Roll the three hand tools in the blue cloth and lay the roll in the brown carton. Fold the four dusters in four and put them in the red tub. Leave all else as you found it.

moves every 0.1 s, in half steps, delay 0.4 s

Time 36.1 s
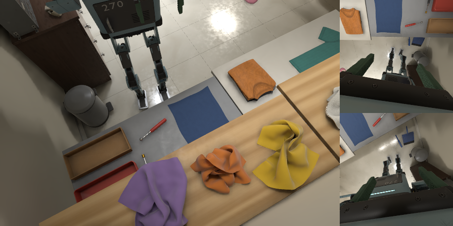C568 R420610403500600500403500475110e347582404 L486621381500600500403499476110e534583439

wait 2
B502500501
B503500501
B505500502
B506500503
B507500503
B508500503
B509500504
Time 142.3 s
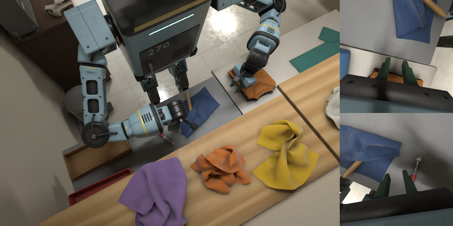C568 R493741332496600508469506405032e421683307 L567737375478597488453500588030e607685453

R505502497500466497500 L469506500507486495500
R505504497497466497500 L467506501505484497500
R507504495497468497500 L467506501504484495500
R507504498500466497500 L469508503505486494500
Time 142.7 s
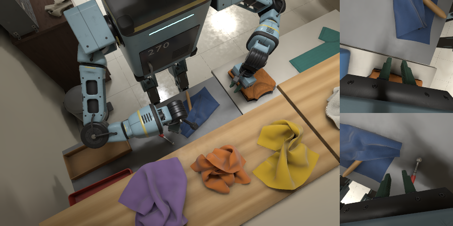C568 R493741332497600508471507405029e421681307 L566737375478597488452500588025e607685453

R505504497500466497500 L467508501505486497500
R507504495498468496500 L466506500505484497500
R507506495498468496500 L466508503505484497500
R505506497498466499500 L467508501505486497500
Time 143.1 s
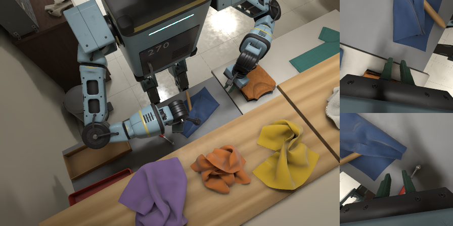C568 R495742331497600506499506400029e423680306 L558738375483598490441498581020e603692449

R508506496498466499500 L466508503505486497500
R508506496500466497500 L466508503505484494500
R505508497500466497500 L466510503505484494500
R505508497498468499500 L465510502504486495500
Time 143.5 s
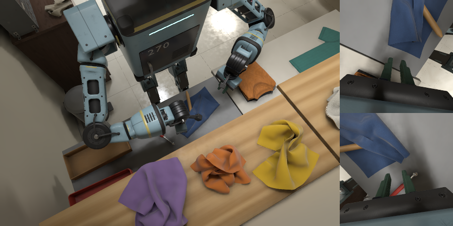C568 R496743330498600504524505403029e424679305 L551740376487599492432497573020e598698445

R508510496498468499500 L465512504504486495500
R508510496498466499500 L465512504504486495500
R507512498498466499500 L465512502503486497500
R507512498498466499500e511490496 L463512503503486497500
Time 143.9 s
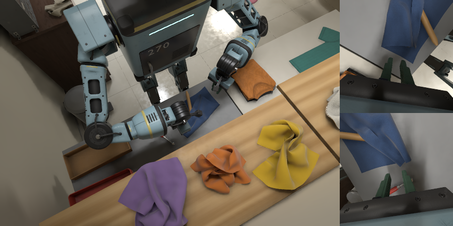C568 R498744330499600503549504413029e425678305 L544742376491599495424497565020e592704440

R505514497498466499500 L465512504502486494500
R508514496498468499500 L465514504502486494500
R507516498498468499500 L462514505504484495500
R508514496498468499500 L465512504504486495500
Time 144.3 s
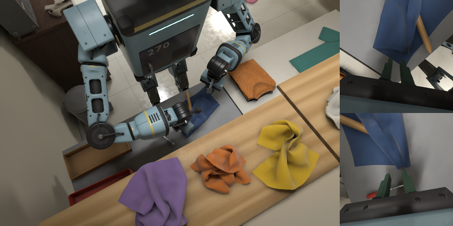C568 R499746329499600502567502426029e427677304 L537744377494600497418497557020e585710437

R504508498500480500500 L479508503503492497500
hold
L500500500
hold
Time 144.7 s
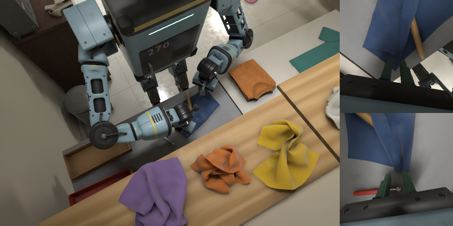C568 R501750328500600501586500448029e430676304 L528747378499600499411500546020e577715435

R500502500498500499497
R498504499 L500506500
R497508500 L500510500
R499510502 L500512500
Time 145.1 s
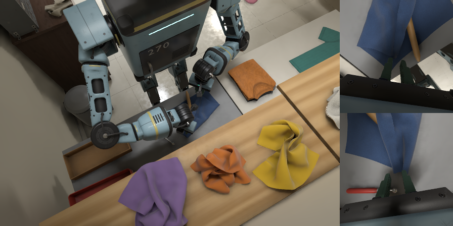C568 R502751328500600501590500456029e431676304 L525748378500600500409500542020e574716434

R499510502 L500512500
R499508502 L502512501
R499508502 L502510501
R499510502 L500510500
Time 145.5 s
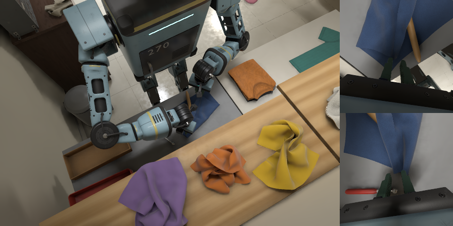C568 R501752328500600500590500456026e430676304 L525750378500600500409500542020e574716434

R497510500 L499512502
R497510500 L499512502
R500510500 L500510500
R500510500 L500510500
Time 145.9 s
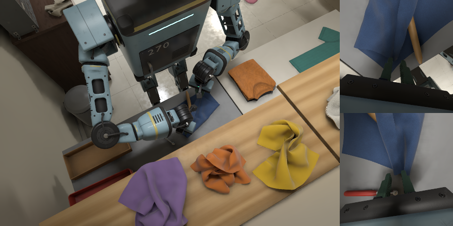C568 R501754328500600500590500456026e430677305 L525752378500600500409500543020e574716435

R500510500 L499512502
R500510500 L499512502
R500510500 L496510502
R500510500 L494508500
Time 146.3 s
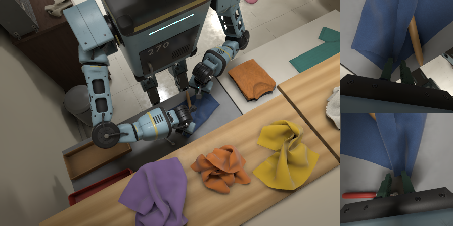C568 R501756328500600500590500456026e430678305 L525755378500600500410500543020e574716436

R500510500 L493510502
R500508500 L496508502
R500504500
hold
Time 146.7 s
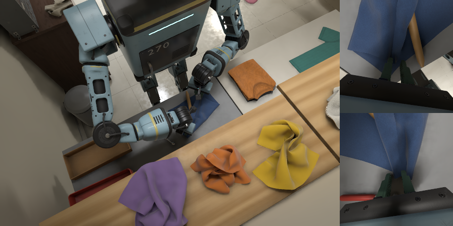C568 R501758328500600500590500456026e430679306 L524757379500600500409500542020e574716437

hold
R500500500500500500497 L500500500500500500497
hold
R500500500500500500497 L500500500500500500497
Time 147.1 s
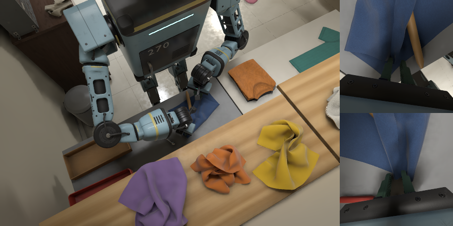C568 R501760328500600500590500456026e431680306 L524758379500600500409500542020e573717437

hold
R500500500500500500497 L500500500500500500497
hold
R500500500500500500497 L500500500500500500497
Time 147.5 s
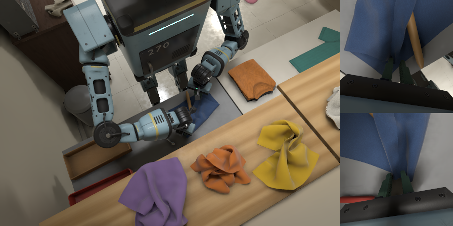C568 R501760328500600500590500456020e431680306 L524758379500600500409500542014e573717437

hold
R500500500500500500497 L500500500500500500497
hold
R500500500500500500497
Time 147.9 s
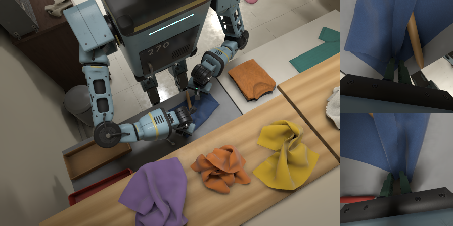C568 R501760328500600500590500456014e431680306 L524758379500600500409500542006e573717437

hold
R500500500500500500497
hold
hold
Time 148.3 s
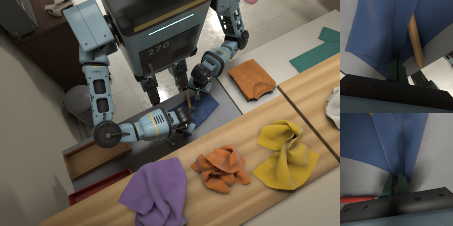C568 R501760328500600500590500456007e431680306 L524758379500600500409500542002e573717437

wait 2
R498502499502500501507
hold
R500500500
hold
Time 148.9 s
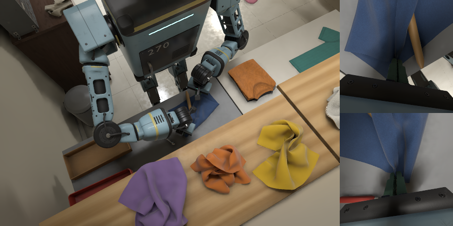C568 R501760328501600500590499456004e431680306 L524758379500600500409500542002e573717437

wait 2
R501490498500504500500 L505482497500502500500
R503480497500508500500 L509462492500504500500
R502478494500508500500 L512458489500506500500
R502482494500508500500 L514464486500506500500
